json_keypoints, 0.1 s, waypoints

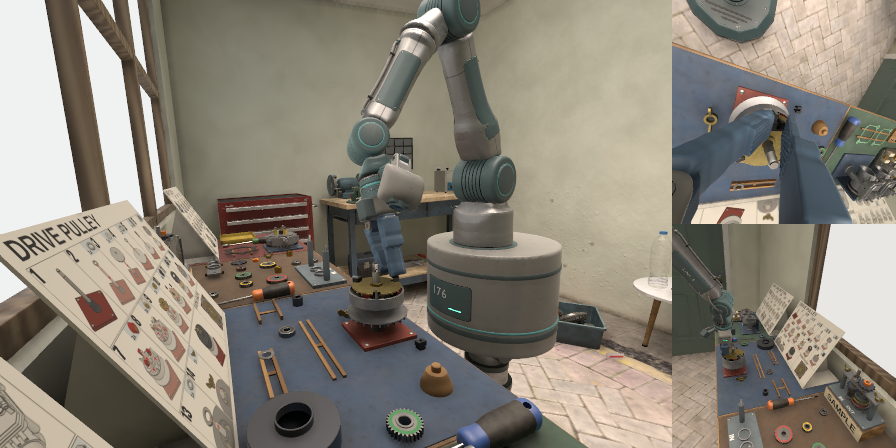R 439 142 117, 1 34 -94, 5 94 34, 14. Base. Camera 789 606 300, -44 -88 -16, -89 46 -5
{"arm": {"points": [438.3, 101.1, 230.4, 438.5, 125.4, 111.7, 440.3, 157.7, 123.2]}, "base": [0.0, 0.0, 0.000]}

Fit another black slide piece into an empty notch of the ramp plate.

{"arm": {"points": [436.9, 101.5, 228.1, 437.8, 127.5, 110.0, 439.4, 154.8, 119.6]}, "base": [-0.2, -0.7, 0.000]}
